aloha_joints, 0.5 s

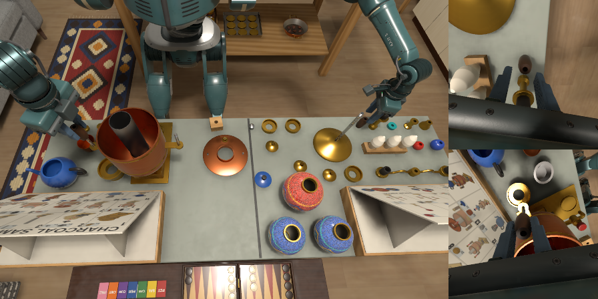R joints 113 45 -108 98 -73 87 -25, 470 -211 259, -1 1 -100, -97 25 1, 24. L joints 106 90 -127 66 -81 70 -130, 317 681 80, 0 1 -100, -97 26 0, 36. Torso joints 357. Base. Camera 777 129 770, -43 4 -90, 3 100 2
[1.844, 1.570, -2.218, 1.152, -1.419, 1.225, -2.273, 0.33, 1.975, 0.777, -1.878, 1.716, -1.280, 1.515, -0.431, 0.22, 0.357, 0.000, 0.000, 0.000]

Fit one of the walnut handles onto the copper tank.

[1.844, 1.570, -2.217, 1.152, -1.419, 1.225, -2.273, 0.33, 1.939, 0.782, -1.891, 1.731, -1.313, 1.477, -0.422, 0.00, 0.357, 0.000, 0.000, 0.000]
